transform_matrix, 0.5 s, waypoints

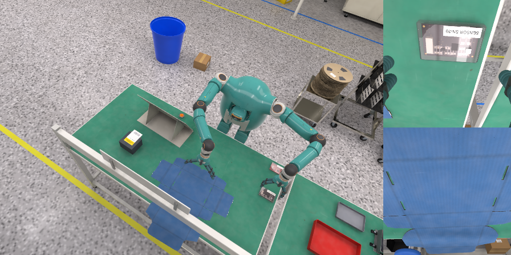R 673 -26 112, 30 3 -95, -7 100 1, 126, tips 0 -102 126, 12 103 128, -12 101 129. L 514 441 95, 21 -2 -98, 0 100 -2, 122, tips 0 71 145, 12 -69 147, -12 -69 147. Base. Camera 1303 137 1464, -54 -23 -81, -51 85 10
right matrix: -0.952 -0.074 0.296 0.673 -0.069 0.997 0.029 -0.026 -0.297 0.007 -0.955 0.112; gripper: 0.126; thumb: 0.000 -0.102 0.126; index: 0.012 0.103 0.128; middle: -0.012 0.101 0.129
left matrix: -0.978 0.002 0.210 0.514 -0.003 1.000 -0.025 0.441 -0.210 -0.025 -0.977 0.095; gripper: 0.122; thumb: 0.000 0.071 0.145; index: 0.012 -0.069 0.147; middle: -0.012 -0.069 0.147
base: 0.000 0.000 0.000

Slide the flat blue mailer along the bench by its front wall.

right matrix: -0.951 -0.074 0.300 0.675 -0.066 0.997 0.037 -0.024 -0.302 0.016 -0.953 0.043; index: 0.012 0.102 0.129; middle: -0.012 0.102 0.129
left matrix: -0.978 0.002 0.209 0.514 -0.003 1.000 -0.025 0.441 -0.209 -0.025 -0.978 0.094; thumb: 0.000 0.070 0.145; middle: -0.012 -0.068 0.147
